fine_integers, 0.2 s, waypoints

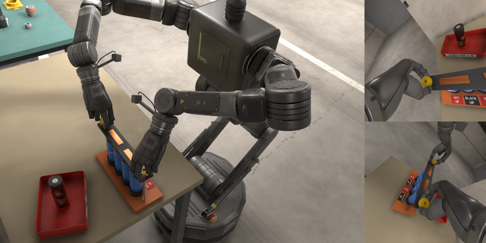R 483 -62 177, -1 -1 -100, 15 99 -1, 22, tips 16 29 124, 24 65 125, 6 67 125, -10 41 58, -21 40 53. L 491 183 177, 0 0 -100, -93 -37 0, 24, tips 16 -28 124, 23 -66 125, 6 -66 124, -10 -41 57, -22 -41 52. Base. Camera 805 650 925, -49 -52 -69, -78 62 9
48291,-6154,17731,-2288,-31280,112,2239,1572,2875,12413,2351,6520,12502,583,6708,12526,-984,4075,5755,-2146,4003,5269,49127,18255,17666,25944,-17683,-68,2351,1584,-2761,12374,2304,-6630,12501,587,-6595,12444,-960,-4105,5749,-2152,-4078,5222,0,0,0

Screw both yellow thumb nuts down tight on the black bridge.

48378,-6045,17694,-13967,-28149,127,795,1745,4824,11742,2197,5565,12232,557,5543,12077,-978,4243,5584,-2122,4052,5169,49246,18424,17749,17396,-26166,-23,880,1605,-4746,11780,2277,-5737,12208,588,-5919,12152,-1024,-4364,5535,-2122,-4072,5213,37,-41,3
